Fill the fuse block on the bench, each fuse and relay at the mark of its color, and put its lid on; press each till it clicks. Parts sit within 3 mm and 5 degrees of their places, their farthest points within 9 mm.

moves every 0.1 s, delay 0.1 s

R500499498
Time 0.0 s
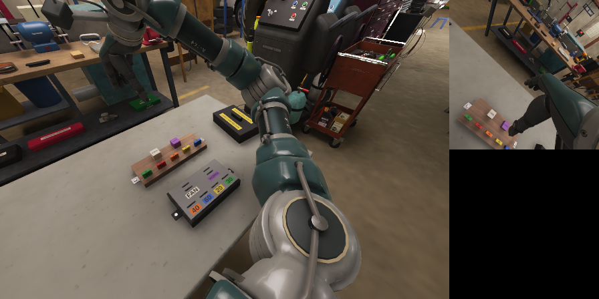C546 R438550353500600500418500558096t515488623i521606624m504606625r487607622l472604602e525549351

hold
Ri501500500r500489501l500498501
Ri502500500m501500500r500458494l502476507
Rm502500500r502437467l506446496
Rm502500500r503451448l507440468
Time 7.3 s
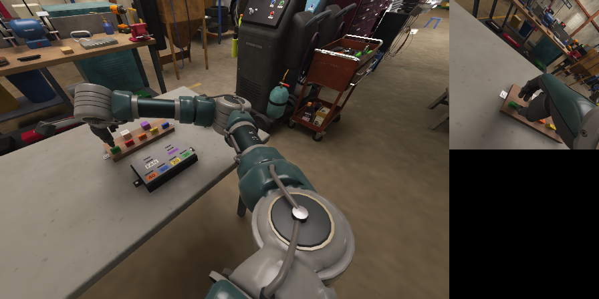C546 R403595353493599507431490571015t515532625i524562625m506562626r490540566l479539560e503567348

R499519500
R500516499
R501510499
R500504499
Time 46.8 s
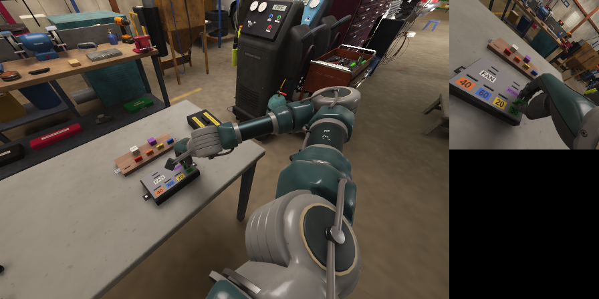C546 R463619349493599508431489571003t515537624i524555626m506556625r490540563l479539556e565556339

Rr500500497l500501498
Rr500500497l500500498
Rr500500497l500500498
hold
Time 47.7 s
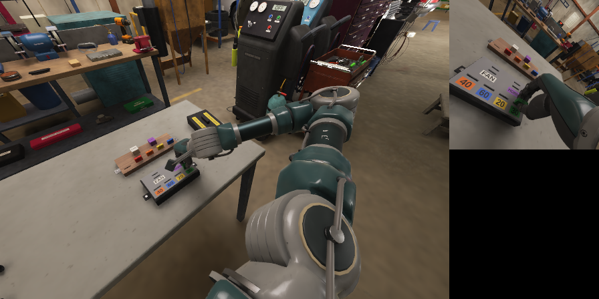C546 R463621350492599508431489571003t515537624i524555626m507555625r491541557l478541552e564556339

R501509499
R501509500m498491496r500502499
hold
R502509499
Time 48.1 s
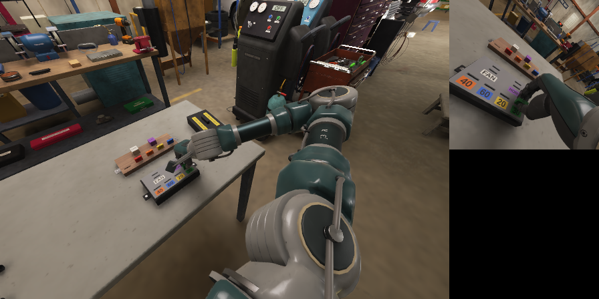C546 R462621350492599509430488571003t515537624i524555626m507555625r490543556l478542551e563556340

hold
hold
R501510499t503526489i497485494m499488494
R501513499t505537480i495479490m499482490
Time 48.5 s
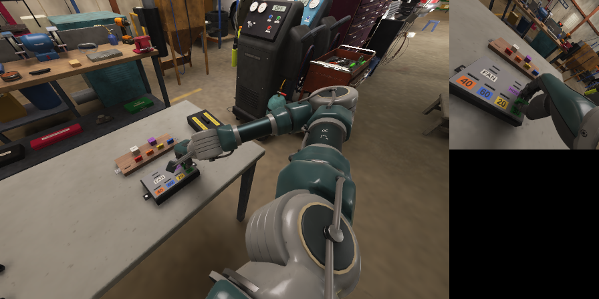C546 R463621350492599509430488571003t515537624i524555626m506555625r490543556l478542551e564556340

R502516499t506539478i494478489
R502517500m499482490
R502519499
R501521499
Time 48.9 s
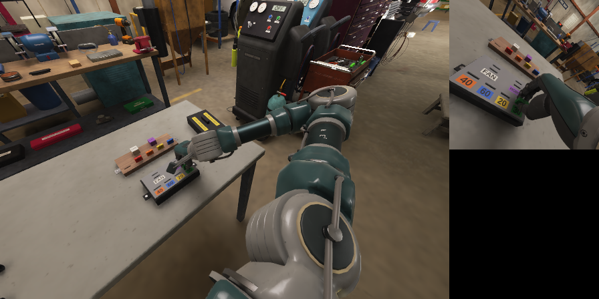C546 R462622351491599509431487571002t515538624i525555626m507555624r490543556l478542551e563556340

R501521499498500498500
hold
hold
hold
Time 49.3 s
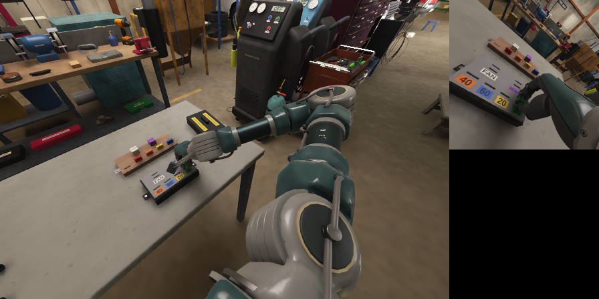C546 R462623351491599509431487571002t515538623i525555626m508555624r490543556l478542551e562556341

R501508498
R501497498
R501496498
hold
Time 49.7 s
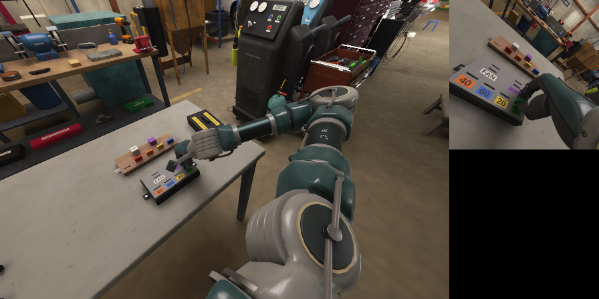C546 R463622350493599507431490571002t516538624i525555626m508555625r490543556l478542551e564556338

R500497497
hold
hold
R500496497
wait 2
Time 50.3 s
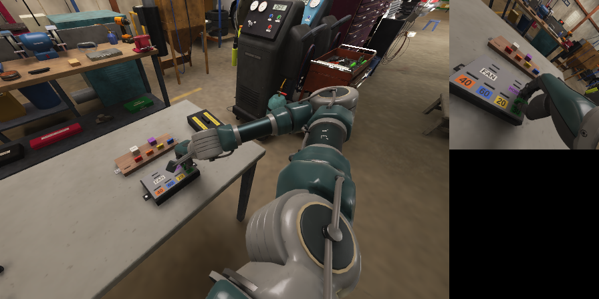C546 R463622349493599507431490571002t516538624i525555626m508556625r490543556l478542551e564556338

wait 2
Rt502521492i496488496m498490495
R500497498t500499500i500499500m500499500
Ri500501500m500501500
R500496498t500499499i500501499m500501499
R500488498t500499499i500501499m500501499
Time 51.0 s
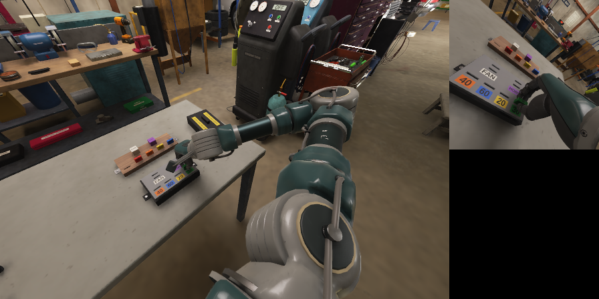C546 R463621349493599507431490571007t516536624i526558627m509558626r490543556l478542551e564556339

R498480500t500498500i500502499m500502499
R488477509t500495500i500506499m499504499r500498504l501498502
R476479520t499497501i499505500m499504500r500499503l500499503
R466487529i498502500m499502501r500498507l500498506
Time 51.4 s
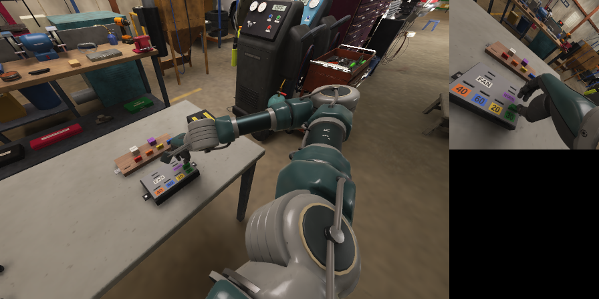C546 R458612354493599507431490571015t516532624i525563625m508562625r490542559l478541553e560554341

R463495532m499500501l500499504
R462499533r500500504
R462500533r500500502l501500502
R462503532r500500502
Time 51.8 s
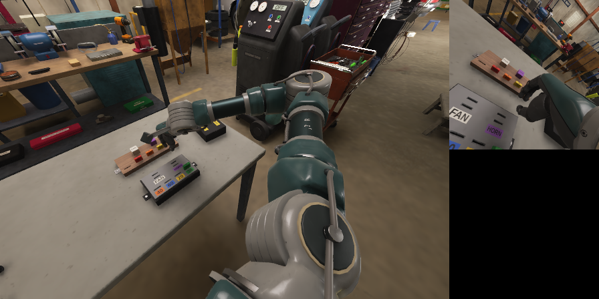C546 R442611368493600507430490571015t515532624i524562625m507562626r490541564l478539557e544549347

R464508531l500500502
R471519525
R480528517
R491529508
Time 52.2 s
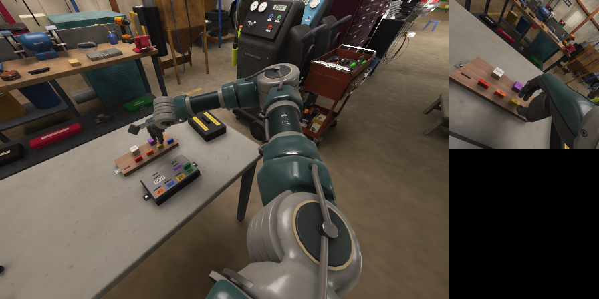C546 R430619379493600507430490571015t515532624i524562625m507562626r490541565l478539559e530549350

R498522502
R502512499
R501505498
Re498498500
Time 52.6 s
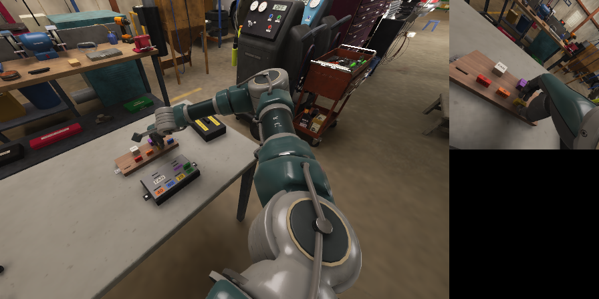C546 R429625380493599507431490571015t515532624i524562625m507562626r490541565l478539559e528551350

R500501498
hold
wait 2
R500500499t500505500i500495500m500494500
hold
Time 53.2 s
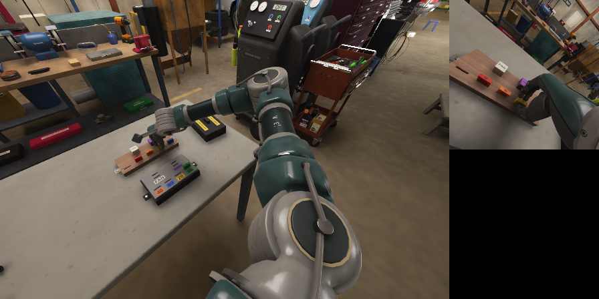C546 R429625380493599508430490571015t515532624i524562625m507562626r490541565l478539559e527551350

R500500499500500499500t500505500i500495500m500494500
Ri500495500m500494500
Rt500502499i500499499m499498499
R500498499t501510497i499496498m499495497r500500499l501500499
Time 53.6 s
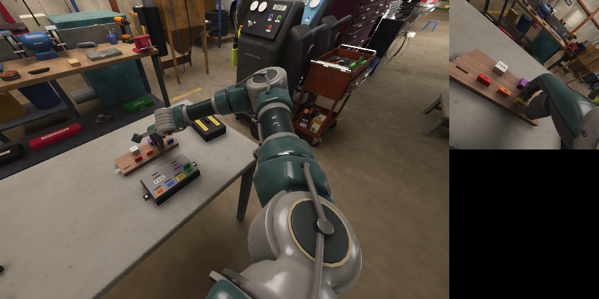C546 R429626380494600507430490571006t515535625i524557626m507555627r490541565l478539559e527551351

R500491499t502519493i498493497m499492495r500500497l501500497
R501480498t503523491i498491497m499490495
R504469493m499490495r500500497l501500497
R509464486i498490496r500500497
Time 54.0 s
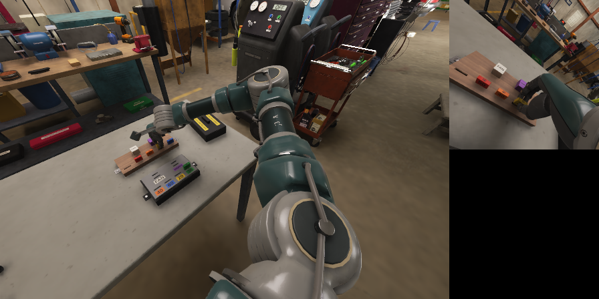C546 R429620380494600507430490571004t515537624i523557625m506555626r490541563l479539556e529548350

R517472474t502521492m500489495l500500498
R525485464r500500497l500500498
R528494459
R529498458m498489494r500501497l500501498
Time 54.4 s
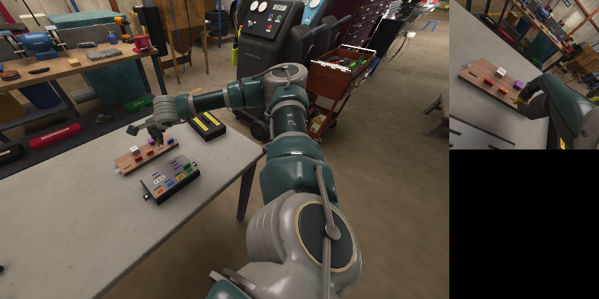C546 R437611369493599508431490571004t515537624i523556625m508555626r490540559l479540554e541548348

R529500457e526504492
R529501458e526504492
R527503460r499501499l500501499
R524507465
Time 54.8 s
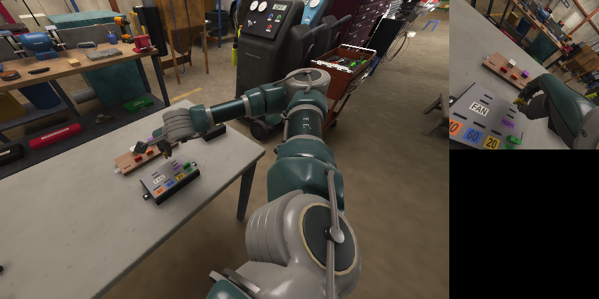C546 R449611351493599508431490571004t515537624i523556625m506555625r490541557l479541552e551551345

R516511475
R509512485r500501499
R504510493
R501505497
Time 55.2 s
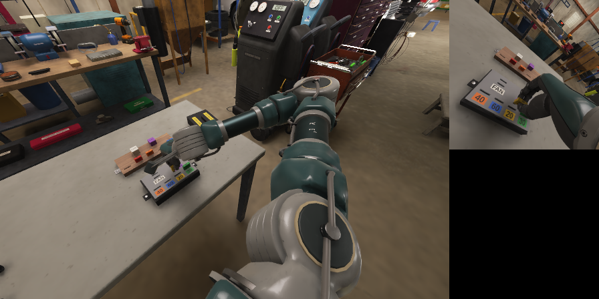C546 R455616342493599508431490571004t515537624i523556625m506555625r490542556l478541551e554553344

hold
R500500499
hold
hold
hold
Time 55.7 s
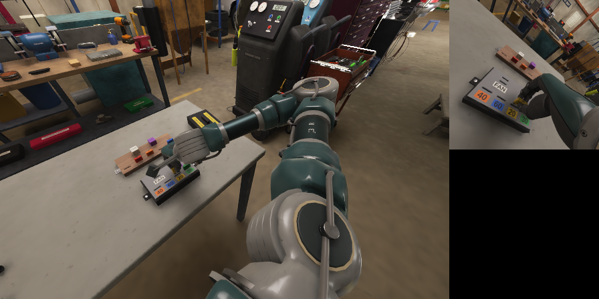C546 R455617342493600507430490571004t515537624i523556625m506555625r490543556l478541551e554553344

R501501498500498500500
R501504497500495501500
R501509498501494501500
R500513499
R499515498
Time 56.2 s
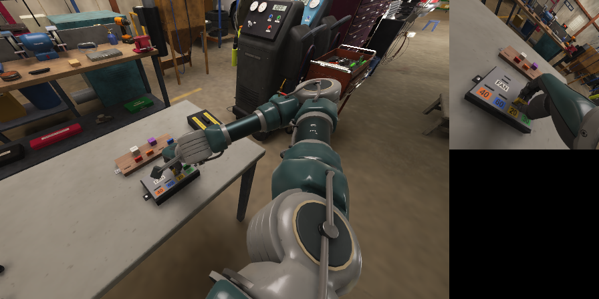C546 R455619342492599508426489567003t515537624i523556625m506555625r490543556l478541551e555554344

R500516498t501521492
R501513499
Rt503521491
hold
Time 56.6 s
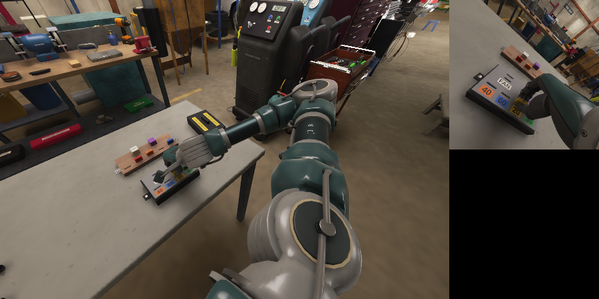C546 R455622343491599508426488566003t514537624i523556625m506555625r490543556l478541551e554555345

R501508499
hold
R501505499
R501500499
R501497498
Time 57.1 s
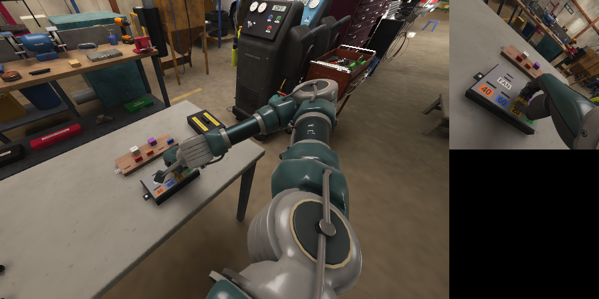C546 R455622343492599508426489566003t515537624i523556625m506555625r490543556l478541551e555554344

hold
R500498498
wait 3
R500499498t501511497i499495499m500494498
R500500498t501500500i500499500m500499500
Rt500499500i500501500m500501500
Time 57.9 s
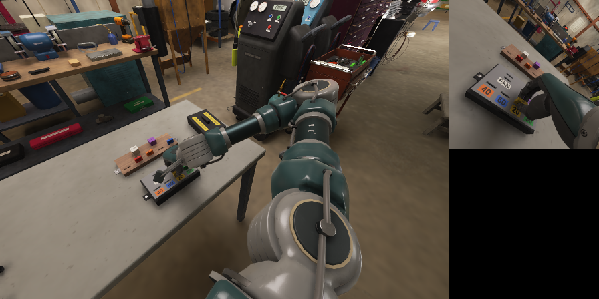C546 R455621342492599508426489567005t515536624i523557626m507556626r490543556l478541551e555554344

R500498499t500499499i500502499m500502499
R500490499t500499499i500502499m500502499
R499480503t500498500i500503500m500502500
R494477517t500497500i500502500m500502500
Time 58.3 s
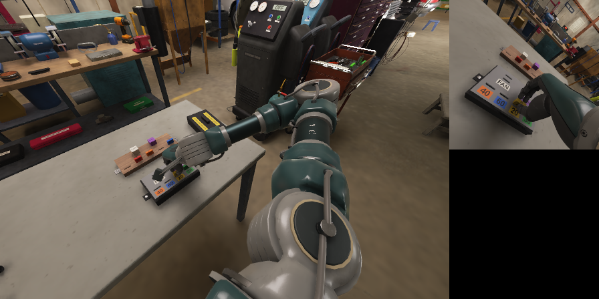C546 R455617343492599508426489567010t515534624i523560625m506558625r490543556l478541551e556554343

R487481533m500504500r500498502l500499502
R483489544500502500500i500501500r500498506l500499503
R481495548500503500500r500500505l501497504
R481499549500503500500r500500503l501499505
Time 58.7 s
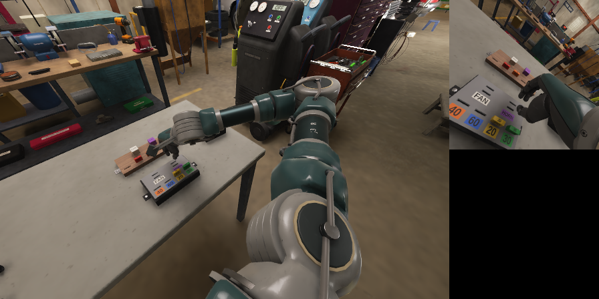C546 R449612360493599507428490568015t515532624i523561625m506562625r490541561l478540554e552552345

R481500548500503500500r500500502e479492507
R481502548500503500500t500500501r500500502l500501503
R481505547r500500502l500500502
R485517539500502501500r500500502
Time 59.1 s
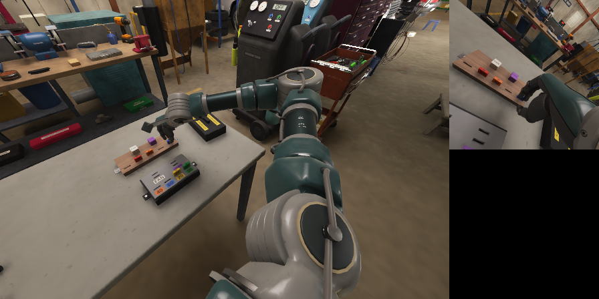C546 R441613381493600506430491571015t515532624i523561625m506562625r490541564l478539559e541549348

R490528528r500500502
R495529514
R499523503501500500500r500499501
R501513498
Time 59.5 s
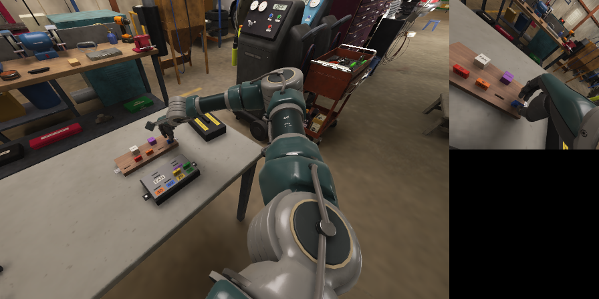C546 R438624389493600506431491572015t515532625i523561625m506562625r490541566l478539559e535551349

R501506497
R500502498
hold
hold
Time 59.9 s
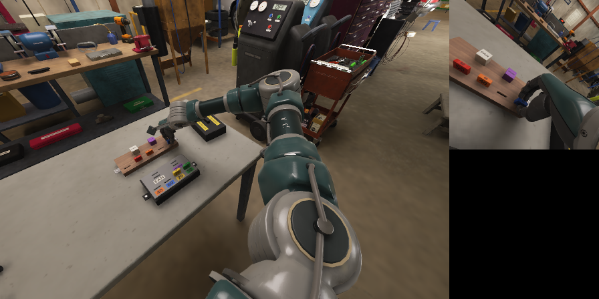C546 R438626389493600507431490572015t515532625i523561625m506562625r490540566l478539559e534552350

hold
Rt500503500i500499500m500497500
R501499499501500500500t500505500i500497500m500495500
Rt500505500m500495500
Rt500505500i500496500m500495500
Rt500501500i500496501m500499500
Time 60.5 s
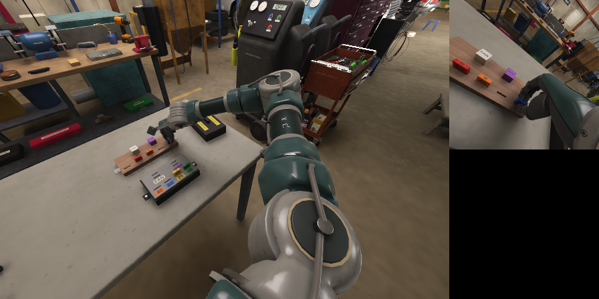C546 R438625389493599508431490572008t515536625i523559625m506558625r490540566l478539559e534552350

R500497498i500496500
R500488498t500507498i500499499m500497499
R500477497t502516495i499497498m499493497r500500498l501500498
R502467488t503523491i499493496m499489495r500500497
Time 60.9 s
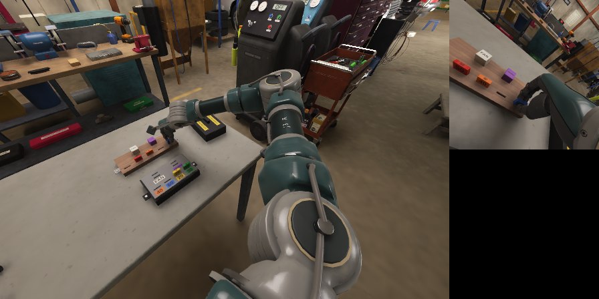C546 R438622389493599508431490572006t515536625i524557625m507557626r490540566l478539559e536551349

R505464477t502522491i498490496m499489494r500500497l501500497e515489496
R508474461r500500497
R509487449500499499500r500500497l501500498
R511496444m499489495r500500497l500500498
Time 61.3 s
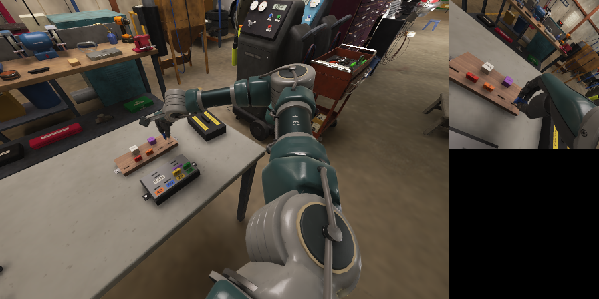C546 R440610377493599508431489571004t515538624i523557625m506557625r490540562l479539556e543548348

R511499444r500500497l500500498
R511501444
R510501444r500501498l500501498
R510503446
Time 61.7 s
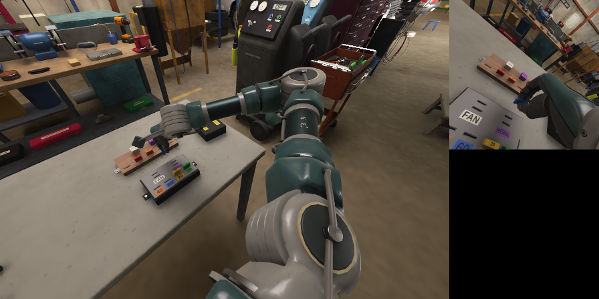C546 R445610354493599508430489571004t515538624i523557625m506557625r490540559l479539554e546549347

R509506450
R507510464r499501499l500501499e491498502
R504513479e493500502
R502510490
